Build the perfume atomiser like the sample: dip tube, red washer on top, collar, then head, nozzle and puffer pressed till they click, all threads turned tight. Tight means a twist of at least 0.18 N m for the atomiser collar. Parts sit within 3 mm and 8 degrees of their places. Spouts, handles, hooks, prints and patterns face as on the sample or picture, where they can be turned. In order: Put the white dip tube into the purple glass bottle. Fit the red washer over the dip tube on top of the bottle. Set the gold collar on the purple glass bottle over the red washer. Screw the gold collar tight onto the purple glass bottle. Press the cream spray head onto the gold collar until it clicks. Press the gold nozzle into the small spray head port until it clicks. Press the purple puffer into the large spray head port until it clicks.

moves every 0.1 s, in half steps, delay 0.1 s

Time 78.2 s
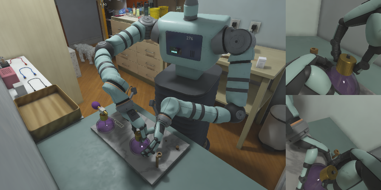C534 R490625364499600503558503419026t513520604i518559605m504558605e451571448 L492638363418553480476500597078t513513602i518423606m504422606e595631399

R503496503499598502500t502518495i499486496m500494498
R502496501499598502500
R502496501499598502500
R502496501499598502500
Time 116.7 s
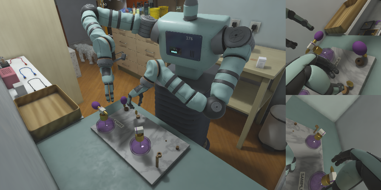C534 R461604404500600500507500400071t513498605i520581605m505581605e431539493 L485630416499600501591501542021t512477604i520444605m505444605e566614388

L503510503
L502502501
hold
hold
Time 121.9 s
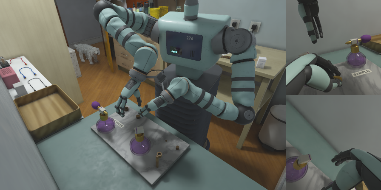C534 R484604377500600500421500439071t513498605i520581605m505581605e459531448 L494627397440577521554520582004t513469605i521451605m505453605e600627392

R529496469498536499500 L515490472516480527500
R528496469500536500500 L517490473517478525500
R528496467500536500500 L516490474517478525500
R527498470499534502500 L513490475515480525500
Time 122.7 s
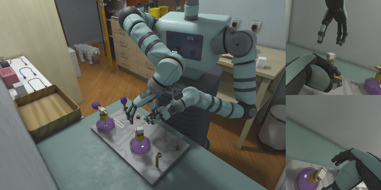C534 R495605365500600500402500481071t513498605i520581605m505581605e486536433 L500623385412545514521512597004t513469605i521451605m505453605e612634407

L512490475515478525500
L513490475516480527500t500490496
L513490475516480527500
L513490475515478525500
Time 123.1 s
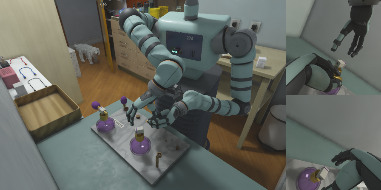C534 R495607365500600500402500481071t513498605i520581605m505581605e486537432 L502620378403526504504502600004t513469604i521451605m505453605e612638418

L511490476515478525500e480510539
L511490476517478525500e483506527
L509490476517478525500e475506535
L501494478514482522500e464506541
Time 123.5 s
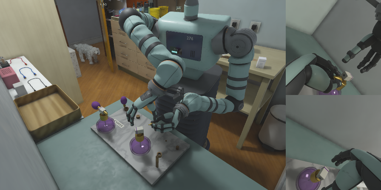C534 R495607365500600500402500481071t513498605i520581605m505581605e486537432 L505618371401505488487487598004t512469604i521451605m505453605e609640427

L492498483510486516500e460504534
L484502491505492509500
L482504496
L487502500
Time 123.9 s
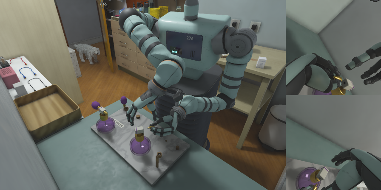C534 R495607365500600500402500481071t513498605i520581605m505581605e486537432 L503618367402496480481479596004t512469604i521451605m505453605e601641434

hold
hold
L501496503
Lt501491497i498507497
hold
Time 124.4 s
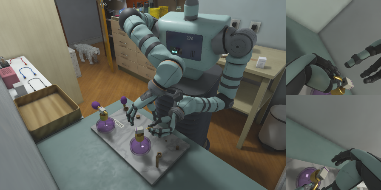C534 R495607365500600500402500481071t513498605i520581605m505581605e486537432 L502619367402496480481479596004t512469604i521451605m505453605e600641434

R497498503
L498498504
R498496504
hold
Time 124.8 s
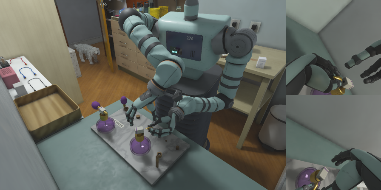C534 R495607365500600500402500481071t513498605i520581605m505581605e486537432 L502619367402496480481479596004t512469604i520451605m505453605e600641434

hold
hold
R498506504 L497496501501500498500
R498516504 L495494502502498496500
R499522502499498502500 L495494502500498496500
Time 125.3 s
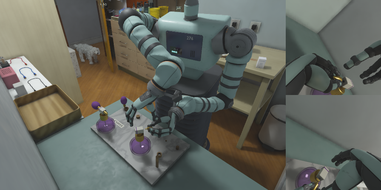C534 R495608365500600500402500481071t513498605i520581605m505581605e486537432 L502619367402497479481479596004t512469604i520451605m505453605e599640434

R499524502 L495496502500498496500
R501524503500500500500 L495496502501498494500
R501522503 L495494502
R500518504 L497496501501500498500
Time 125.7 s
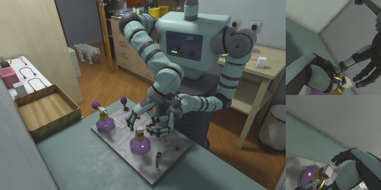C534 R495614365500600500402500480071t513498605i520581605m505581605e486541431 L500618367402501478478479595004t512469604i520451605m505453605e597640434

R500514504
R501506503
L501496503
hold
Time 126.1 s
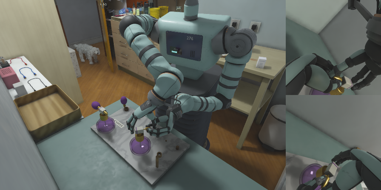C534 R495617365500600500402500480071t513498605i520581605m505581605e486543431 L500618366402502478478479595004t512469604i520451605m505453605e597640434

hold
R498498504t500502500i500498500m500497500
R497498503i500499500m500499500 L499498502498498499500
Rt500507501i500497501m500497500
R499496502t500499500i501500500m500499500
Rt500503500i500498500m500497500
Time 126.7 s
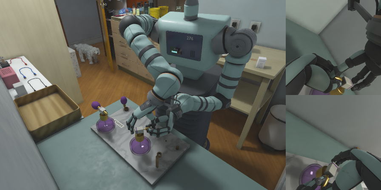C534 R494617365500600500402500480066t513500605i520579606m505579605e486543431 L500618366403502477477480595004t512469604i520451605m505453605e596640434

Rt500507500i500497500m500496500
Rt500506500m500497500
R501498503t500503500i500499500
R501496503t500505500i500498500m500498500
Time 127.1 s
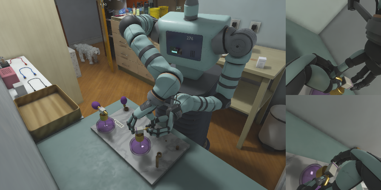C534 R495617365500600500402500480060t513503605i520576606m505576605e486543431 L500618366403502477477480595004t512469604i520451605m505453605e596640434

R503496503i500498500m500497500
Ri500497500
Rt500505500m500497500
Rm500497500
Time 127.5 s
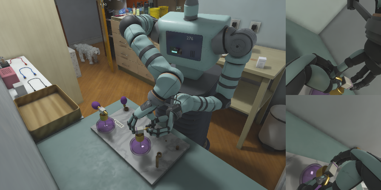C534 R495617365500600500402500480058t513504605i520575606m505575605e486543431 L500618366403502477477480595004t512469604i520451605m505453605e596640434

Ri500497500m500496500
hold
Rt501506500
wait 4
Rt500505500
hold
hold
R503496503t500510500i499495500m500495499
R505496502t501524498i499489500m500488498
R507496503t503538492i498481498m500481496
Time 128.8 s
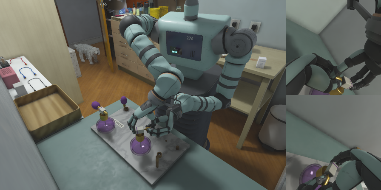C534 R495617365500600500402500480057t513504605i520575606m505574605e486543431 L500618366403502477477480595004t512469604i520451605m505453605e596640434

R506496505t504541489i498478497m500479495
R505496504t505541487i498475496m500477494 L498496504
Ri499474496m500477494
hold
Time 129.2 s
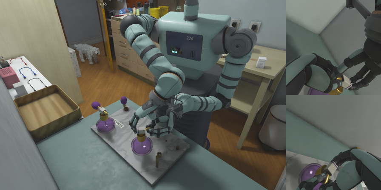C534 R496617365500600500402500480050t512510605i519574605m505572605e487543430 L500618366403502477477480595004t512469604i520451605m505453605e596640434

hold
Rt505540487m499478494
Rt505539487i498476496m499479494
Rt504531492i498480498m500483496
Rt504523496i499485499m500487498
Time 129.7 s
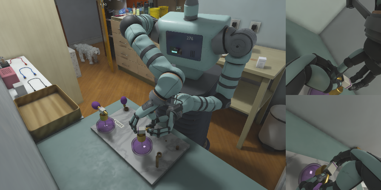C534 R496617365500600500402500481050t511510605i520573606m505571605e487543430 L501618366403502477477480595004t512469604i520451605m505453605e596640434

Rt504517497i499488499m500490498
Rt503513499i499490500m500492499
Rt503511499i499491500m500493499
Rt502509499i500492500m501494499
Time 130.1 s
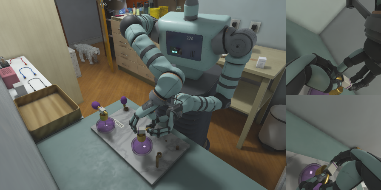C534 R496617365500600500402500480051t512509605i520574605m505571605e487543430 L501618366403502477477480595004t512469604i520451605m505453605e596640434

Rt502508500
Ri500493500m501495500
Rt502507500
hold
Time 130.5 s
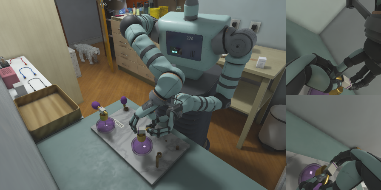C534 R496617365500600500402499481052t512508605i520574606m505572605e487543430 L501618366403502477477480595004t512469604i520451605m505454605e596640434

Rt502507500i500494500m500495499
Rt502506500
hold
Rt503506500i500493500
Rt503511499i499491500m500493499
R505498502t503525496i499484499m500486497
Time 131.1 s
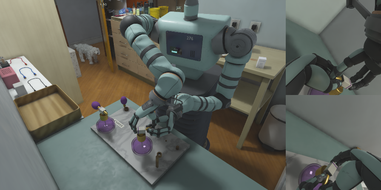C534 R496617365500600500402499481053t512508605i520574605m505572605e487543430 L501618366403502477477480595004t512469604i520451605m505454605e596640434

R507498503t505539488i498476496m499479494
R509496504t505541487i498474496m499477494
R509496504m500477494
Ri499473495
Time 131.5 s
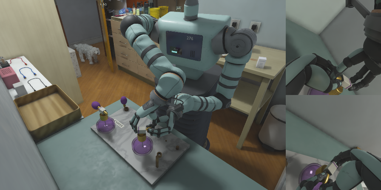C534 R497617365499600500402499480050t512511604i519574605m504572605e487543430 L501618366403502477477480595004t512469604i520451605m505454605e596640434

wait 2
Ri498473496
hold
Rt505538488i498475497m499478494
Rt504530492i498480498m500482496
